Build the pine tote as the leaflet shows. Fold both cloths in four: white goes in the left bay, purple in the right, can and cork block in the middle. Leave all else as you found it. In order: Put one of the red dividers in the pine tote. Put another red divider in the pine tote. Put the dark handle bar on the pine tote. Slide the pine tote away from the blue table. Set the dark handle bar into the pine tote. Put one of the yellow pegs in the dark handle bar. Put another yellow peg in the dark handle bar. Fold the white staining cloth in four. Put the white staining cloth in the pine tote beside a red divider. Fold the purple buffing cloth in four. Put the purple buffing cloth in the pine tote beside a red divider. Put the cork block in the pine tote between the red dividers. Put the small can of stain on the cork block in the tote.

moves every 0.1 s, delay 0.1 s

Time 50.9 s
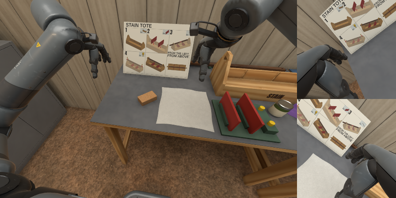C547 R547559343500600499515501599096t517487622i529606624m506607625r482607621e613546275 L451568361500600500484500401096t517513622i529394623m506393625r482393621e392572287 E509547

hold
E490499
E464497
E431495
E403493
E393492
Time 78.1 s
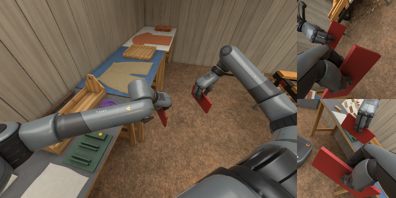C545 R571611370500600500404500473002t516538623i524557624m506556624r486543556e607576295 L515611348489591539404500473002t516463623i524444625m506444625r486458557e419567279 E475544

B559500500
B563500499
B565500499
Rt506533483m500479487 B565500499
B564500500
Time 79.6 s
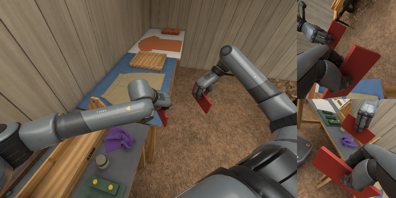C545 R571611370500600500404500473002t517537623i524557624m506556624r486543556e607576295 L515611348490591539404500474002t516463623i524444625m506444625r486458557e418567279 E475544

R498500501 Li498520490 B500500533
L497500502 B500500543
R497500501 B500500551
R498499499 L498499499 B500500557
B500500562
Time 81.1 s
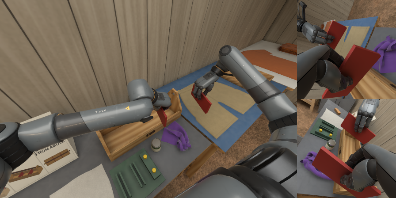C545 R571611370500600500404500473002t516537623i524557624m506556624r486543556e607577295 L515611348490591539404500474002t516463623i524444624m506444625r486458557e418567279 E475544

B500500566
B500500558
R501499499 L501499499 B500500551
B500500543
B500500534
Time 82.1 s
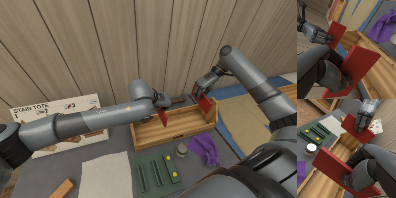C545 R571611370500600500404500473002t516537623i524557624m506556624r486543556e607576295 L515611348490591539404501474002t516463623i524444624m506444625r486458557e419567279 E475544

hold
hold
hold
R489517500500499500500 L501518507
R480535500499498501500 L503537514
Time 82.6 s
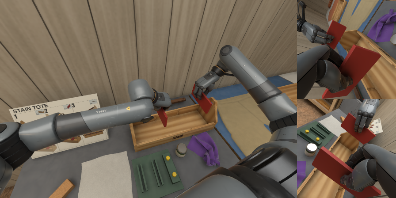C545 R570613370500600500404500473002t516537623i524557624m506556624r486543556e607578295 L515613350490591539404501474002t516463623i524444624m506444625r486458557e420568279 E475544

R476543501499497501500 L503546518499501501500
R476542502499497501500 L502545518
R480540501499497501500 L501542513
R485537499 L501538508
R492533498 L501533504
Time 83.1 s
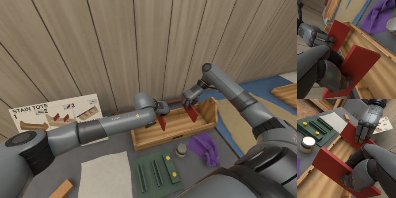C545 R559636370499600497405498468002t516537623i524557624m506556624r486543556e600587297 L516637357489592538403499474002t516463623i524444624m506444625r486458557e429577279 E475544

R497528499 L501528501
R500517499 L500517500
L500506499
hold
hold
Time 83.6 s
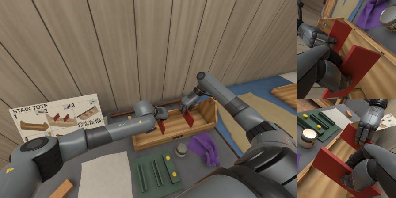C545 R558644370499600498405498468002t516537623i524557624m506556624r486543556e598590296 L517645357489592539403499474002t516463623i524444624m506444625r486458557e431581278 E475544

hold
hold
R502503501501499501500 L505503500501501501500t507465482m500517491
R503505501501498501500 L509505500502501501500
R502504500 L507503500
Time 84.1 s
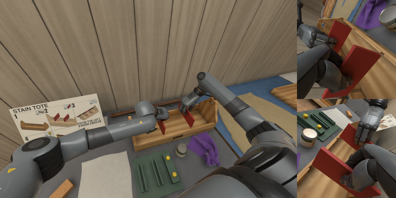C545 R559645371498600499406498467002t516537623i524557624m506556624r486543556e598590297 L518646358489591540403499475003t517463623i524444624m506444625r486458557e433582278 E475544

R501501500500499500500
hold
L500500499
hold
hold
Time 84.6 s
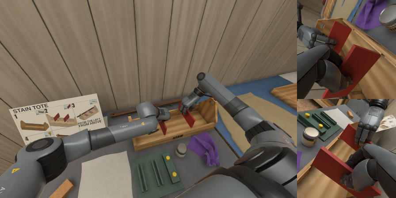C545 R559645371498600499406498466002t516537623i524557624m506556624r486543556e598590297 L519646358489591540403499475003t517463623i524444624m506444625r486458557e434582278 E475544

R499502499 L501502500500501501500
R497505499501500499500 L501505500
R497506499 L501507500
R499506499 L500507499
R503504500 L497504498
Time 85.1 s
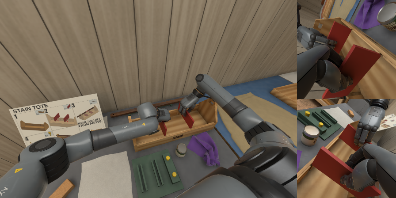C545 R558648371499600500406499466002t516537623i524557624m506556624r486543556e597591297 L520649358488591541403498476002t517463623i524444624m506444625r486458557e435583278 E475544

R505502501 L495502498
R506502501 L494501499
R505502501 L495501499
R502501500 L498501500
R498501499 L501502501
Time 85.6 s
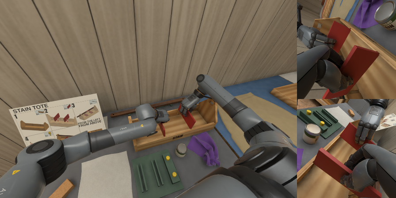C545 R560648371498600500406498466003t516537624i524556624m506555623r486543556e597591297 L518650357489591541403499476003t517463623i524443624m506445625r486458557e433584277 E475544

R496503498 L503504501
R495504499 L503504501
hold
L501500500
R499499499
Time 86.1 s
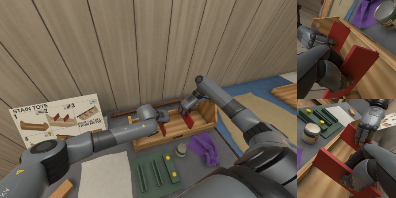C545 R558650371499600500406499466002t516537624i524556624m506555623r486543556e596592297 L519651358488591540403498476003t517463623i524444624m506445625r486458557e435584277 E475544

hold
R499500500
R498502499500500498500 L501501500500500502500
R497506499500500496500 L501505501500500504500
R498513500500500497500 L501513501499500503500
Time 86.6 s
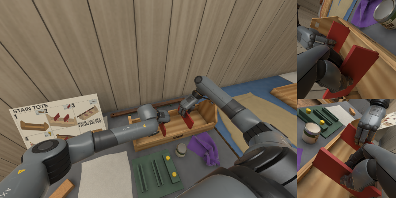C545 R558651371502600500406502466002t516537623i524556624m506555623r486543556e596592297 L519652358485590540403495476003t517463623i524444624m506445625r486458557e437584278 E475544

R499519500500500499500 L500519500
R499522499 L499522500e508505498
R499522500 L500521500e509502500
R499518500 L500518500e508500501
R499513499 L500513500e506500501
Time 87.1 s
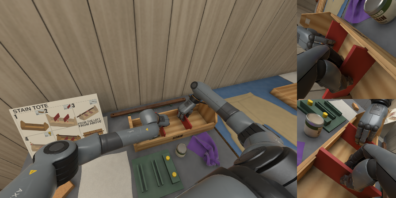C545 R558662371503600500406503466002t516537624i524556624m506555623r486543556e593595298 L519663358485591540403494476003t517463623i524444624m506445625r486458557e442585278 E475544

R499507499 L500507500e503500500
R499503500 Le501500500
R499501500 Lt505464482i498520490
hold
Rt504527489i499486494m500486492 Lt504472488i499516493m500512494
Rt501509497i500495498m500495497 Lt501490497i500505498m500504498
Rt500499500i500501500m500501500 Lt501500500i500499500m500499500
Rt500499500i500501500m500501500 L499501500t500501500i500499500m500499500
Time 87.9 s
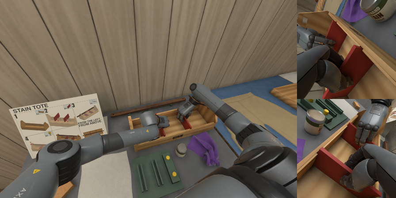C545 R558663371503600500406503466005t517534624i524557624m506556624r486543556e592596298 L519664358485590540403494476005t517465624i524443624m506444625r486458557e443585278 E475544

Rt500499500i500502500m500502500 Lt500501500i500498500m500498500
Rt500499499i500503500m500502500 Lt500502500i500498500m500498500
Rt500495499i501506500m500506500r500499502 Lt500505500i501494500m500493500r500501501
Rt500489499i501511500m500511500r500499505 Lt500510500i501489500m500489500r500501505
Rt500485500i501516501m500516501r500498506 Lt500512500i501487500m500487500r500502506
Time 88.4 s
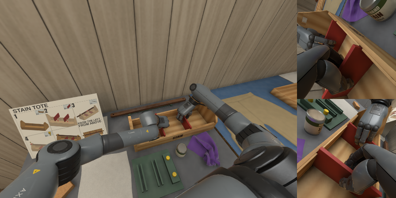C545 R558663371503600500406503466019t516528623i525564624m506563624r487542558e592596298 L519664358485590540403494476019t517471624i525436625m506436625r487458559e442585278 E475544

Rt500487500i501515501m500515501r500498506 Li501492500r500501506
Ri501508500r500499505 Lr500501505
Ri500503500r500500503 Li500499500
Rr500500503
Rm500501500r500500504
hold
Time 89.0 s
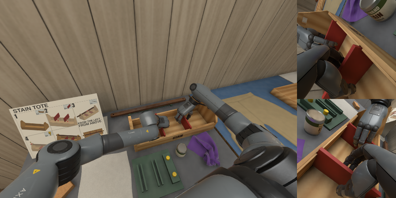C545 R558663371503600500406503466046t516515623i526578625m506578625r487540565e593596298 L519664358485590540403494476036t517480624i526427625m506427625r487460566e443585278 E475544

Rr500501504
R500499499 L500497500
R500484500 L500480500
R499467501 L499461500500499500500
R494462504500505500500r500500499 L496455496500494499500
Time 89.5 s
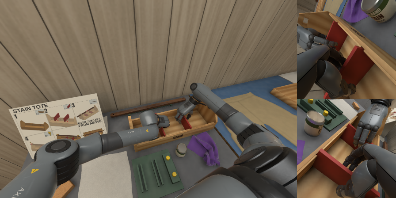C545 R558658371503600500406503466046t516515623i526578625m506578625r487540569e595594297 L519659358485590540403494476036t517480624i526427625m506427625r487460566e438582279 E475544

R487468507499510501500r500500498e506491501 L492461492500488497500
R481482511499514502500 L490472490500484496500
R478493514499517503500 L488481490499482496500
R477500515499519503500 L488487490499481495500
R477500516499519503500 L489488489499481495500
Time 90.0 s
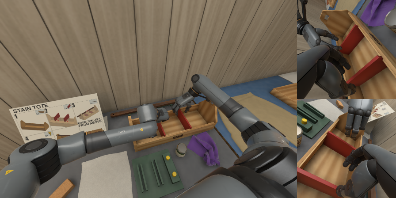C545 R549647376499600497401499489046t516515623i526578625m506578625r487541567e595593298 L514642353481592535412500452036t517480624i526427625m506427625r487460566e428585275 E475544

R477500514500518503500 L489489488499481495500e490510490
R477500514500518503500 L488488488499481496500
R477500514500518503500 L488488489499481496500
R477500514500519503500 L488488489499481495500
R478501514500519502500 L488489489499481495500
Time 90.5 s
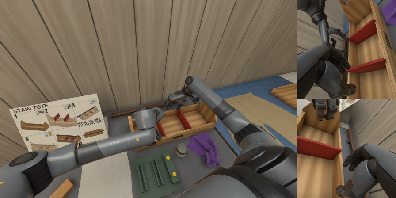C545 R536647384492600497403493524046t516515623i526578625m506578625r487541567e590598298 L508636347479594525435506424036t517480624i526427625m506427625r487460566e423591270 E475544

R478502514499518502500 L487488489499482496500
R477501514500518503500 L486488488499482496500
R477501514500519503500 L485488488499481496500
R477502513500519503500 L483488488499481496500
R477502514500518503500 L481488488499481496500
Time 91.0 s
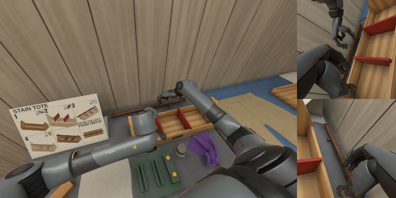C545 R524647392486599498418489556046t516515623i526578625m506578625r487541567e584602298 L500630340480597516466509406036t517480624i526427625m506427625r487460566e422596265 E475544

R477502514500518502500 L478488488499481496500e494506491
R479502513499518502500 L477488489500483496500e493505492
R487502507500511502500 L485493493500490497500e495503495
R495500502 L495498497499496499500
hold
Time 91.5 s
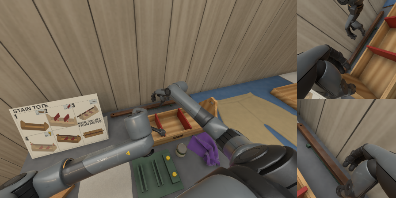C545 R514648398481598501435487575046t516515623i526578625m506578625r487541567e579606299 L491625335484598511493510401036t517480624i526427625m506427625r487460566e419599261 E475544

R501500500500500500500
hold
R498501501500502500500 L497499499500499500500
R490501505500508501500 L484495495500492498500
R482502510499515502500 L469490489500486496500
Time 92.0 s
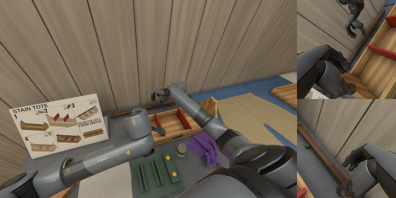C545 R513648398481598502438486577046t516515623i526578625m506578625r487541567e576607299 L490624334484598510495509401036t517480624i526427625m506427625r487460566e418599260 E475544

R477502513499518502500 L456488487499484496500
R476503514499519502500 L448489487499484497500
R476505514500519502500 L445490488499486497500e473500474
R479509512500517502500 L445491488499488497500e472498472
R486519508500512502500 L446491488499488497500e474498471
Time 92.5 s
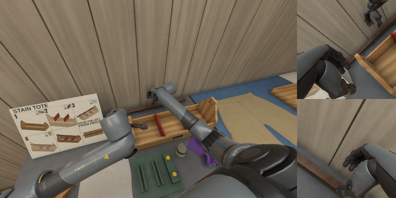C545 R501650405477597506466487593046t516515623i526578625m506578625r487541567e561611300 L465619328489599505524507403036t517480624i526427625m506427625r487460566e405601246 E475544

R493527504500506501500 L446491488499488498500e477497471
R498520501 L446491489500488498500e479496470
R500507500501501500500 L447491489500488498500e481495470
L447491488499488498500e483494470
L446493487499489497500e485493470
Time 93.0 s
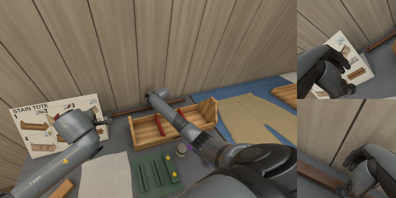C545 R498659407476597508475486596046t516515623i526578625m506578625r487541567e557612300 L435614321494600502545505411036t517480624i526427625m506427625r487460566e394599230 E475544

L447495484499490498500e486493467
L447497482499490498500e487492465
L449498479500491498500
L451501476500493499500
L452504473499494499500
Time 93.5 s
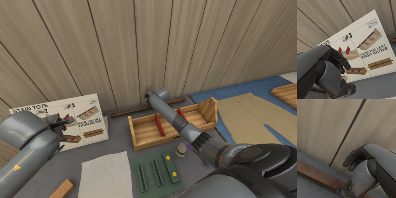C545 R499658407476597508475486596046t516515623i526578625m506578625r487541567e557613300 L407612311499600501561501420036t517480624i526427625m506427625r487460566e388595209 E475544

L454506471499495499500
L456508469500497500500
L459511467500498500500
L461513464
L461514463
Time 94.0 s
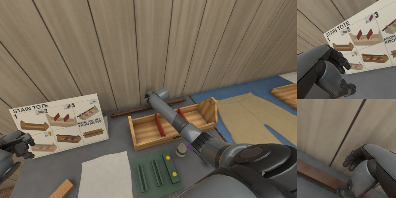C545 R499658407476597508475486596046t516515623i526578625m506578625r487541567e557613300 L382617294501600500566500425036t517480624i526427625m506427625r487460566e391590184 E475544

L462514463
L462515463e517492464
L462516463
L465514465
L479508478
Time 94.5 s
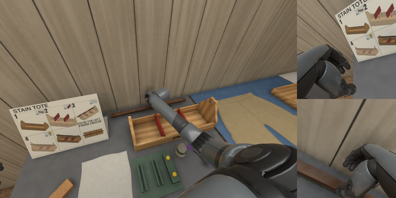C545 R499658407476597508475486596046t516515623i526578625m506578625r487541567e557613300 L361625273501600500566500425036t517480624i526427625m506427625r487460566e400586166 E475544

L493503493
hold
hold
hold
hold
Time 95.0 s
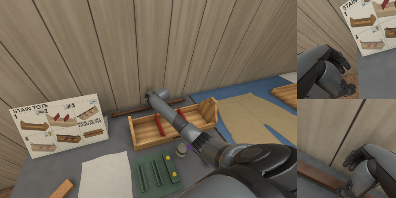C545 R499658407476597508475486596046t516515623i526578625m506578625r487541567e557613299 L357626270500600500566500425036t517480624i526427625m506427625r487460566e401586165 E475544

L500500499t500501500i500498501m500500499
Lt500508501i501490502m500509495
Lt500519501i502479502m500524478
Lt500527499i502477500m500525464
Lt500525497i502480497m500517461
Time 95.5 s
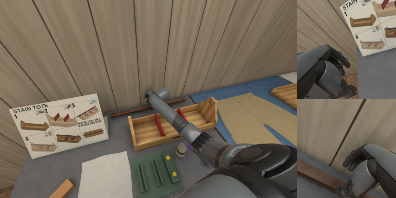C545 R499658407476597508475486596046t516515623i526578625m506578625r487541567e557613300 L357626270500600500566500425048t517493625i527410627m506446609r487460566e401586165 E475544

Li501489497m500506477
Lm500501489
Lm500500495
hold
R500506500t501502500i500499500m500499500 Lt500495501i499506501
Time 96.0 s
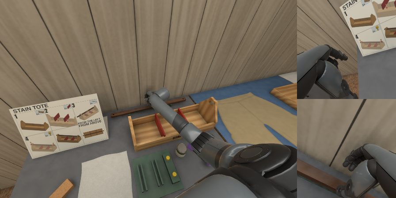C545 R499658407476597508475486596046t516515623i526578625m506578625r487541567e557613300 L357626270500600500566500425071t516513622i529395624m506456576r487460566e401586165 E475544

R501517500t501511499i500494499m500495499r500500498 Lt500490502i499512501
R501523500t500503500i500498500m500499500r500500499 Lt500488501i499511500
R501522500t501511499i500494499m500494499r500500498 Lt500487501i499511500
R501518500t500496501i500502501m500501501r500500501 Lt500489500i499512500
R501517499 Lt500489500i499513500
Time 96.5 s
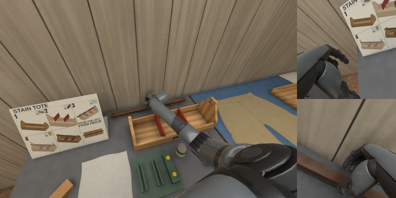C545 R499668407476597508475486596033t517524623i526573624m506574624r487541565e554613300 L357626270500600500566500425047t517498624i527411625m506456575r487460566e401586165 E475544

R500513499 Lt500489500i499512500
Ri500501500m500501500 Lt500489500i499510500
R500501500 Lt500491500i499505500
Lt501501500i500504500
Lt501488498i499516496m500500497r500500498
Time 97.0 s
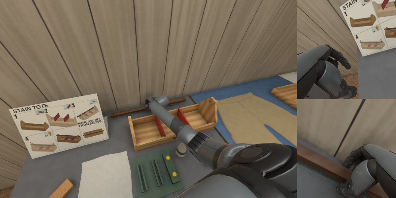C545 R499672407476597508475486596042t517518624i526576625m506576625r487541567e553613300 L358626270500600500566500425024t517482624i526427625m506456575r487460566e401586165 E475544

Lt500498500i500501500m500500499r500500501
Rt500506500i499494500m500494500 Lt500493499i500504499r500500501
Lt500502501i501492502m500500501
Ri499493500m500494500 Lm500500501
Rt500505500i499493500m500494500
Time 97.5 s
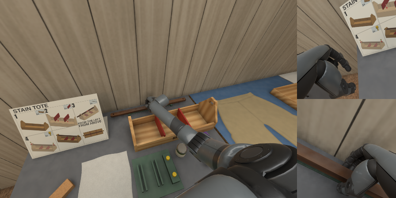C545 R499672407476597508475486596032t517523624i526571625m506571625r487541567e553613300 L357626270500600500566500425018t517478624i526431625m506456574r487460567e401586165 E475544

Rt500504500i499493500m500494500
Rt500505500m500494500
Rt500507498i500494498m500496498
Rt502522493i499488496m500491495r500500497
Rt504535486i499482493m500485492
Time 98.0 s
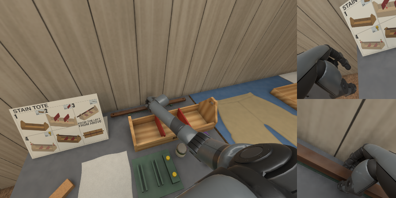C545 R499672407476597508475486596024t517525624i525565625m506566625r487541567e553613300 L358626270500600500566500425021t517479624i526428625m506456575r487460567e401586165 E475544

Rt505538484i498481493m500483493r500500497
Ri498479492m500482492r500500497
Rt505537484r500500497
R500495500r500500497
R500486500r500500497
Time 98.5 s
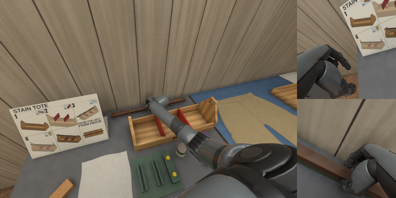C545 R499672407476597508475486596022t516527623i525565625m506565624r487541561e553613300 L357626270500600500566500425021t517479624i526428625m506456575r487460567e401586165 E475544

R501472499
R501456496r500501497
R501447495
R501445496
R500445498r500501499
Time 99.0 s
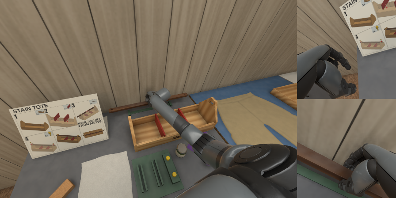C545 R499652405476597508475486596022t516527623i525565625m506565624r487542557e559613299 L357626270500600500566500425021t517479624i526428625m506456575r487460567e401586165 E475544

R500444500
R500444500
R500444500
R500445499
R499445498499501500500
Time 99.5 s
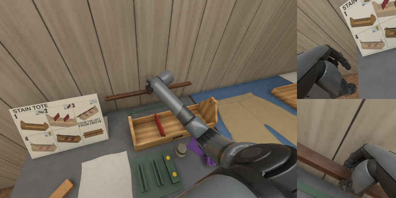C545 R500623405476597508475486596022t516527623i525564625m506565624r486542556e562608305 L357626270500600500566500425021t517479624i526428625m506456575r487460567e401586165 E475544

R495452490
R487464475
R481478463
R477490455
R474498452
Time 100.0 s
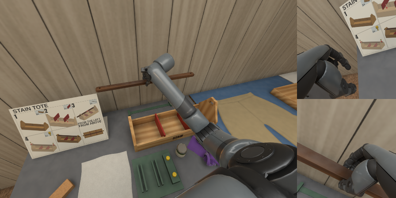C545 R494603393476597507476487596022t516527623i525564625m506565624r486542556e560608304 L357626270500600500566500425021t517479624i526428625m506456575r487460567e401586165 E475544

R474501452e498512485
R473501453
R471501454t507537483
R467502456500500500500
R463503460
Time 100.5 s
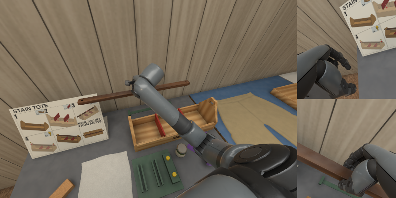C545 R479604367476597507476487596021t517527623i525565625m506565624r486542556e556614297 L357626270500600500566500425021t517479624i526428625m506456575r487460567e401586165 E475544

R459504465
R456506471
R454507475
R452507476
R451507477e474492509
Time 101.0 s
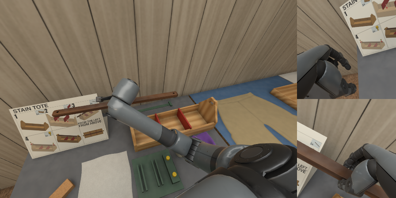C545 R456607350476597507476487596021t517527623i525565625m506565624r486542556e542615296 L357626270500600500566500425021t517479624i526428625m506456575r487460567e401586165 E475544

R452507478e478487516
R453506479501500500500e479482520
R452506478e477477523
R452507478e475472524
R453507479e472470521
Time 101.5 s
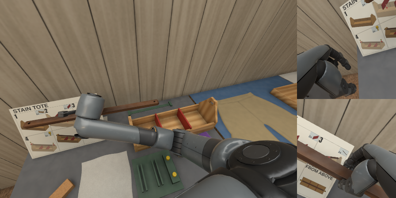C545 R429611338477597507475487596021t518527623i525565625m506565624r486542556e528604306 L357626270500600500566500425021t517479624i526428625m506456575r487460567e401586165 E475544

R452506479500500501500e467469515
R452506479e462476502
R454509480t504537484m500483493e461484489
R456513480e463487484
R460517483e467482488
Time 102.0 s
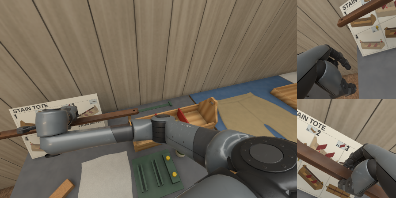C545 R404617326477597507476487596021t517527623i525565625m506565624r486542556e509592306 L358626270500600500566500425021t517479624i526428625m506456575r487460567e401586165 E475544

R465520488500499501500e472479492
R471523492e475479492
R475525493e477481490
R484524495500500501500e484486493
R497521499e496493501
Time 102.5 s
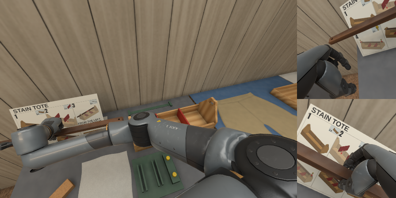C545 R387629320477597507475487596022t516527623i525565625m506565625r486542556e495582301 L358626270500600500566500425021t517479624i526428625m506456575r487460567e401586165 E475544

R505515502e503498505
R506507502e502499505
hold
hold
hold
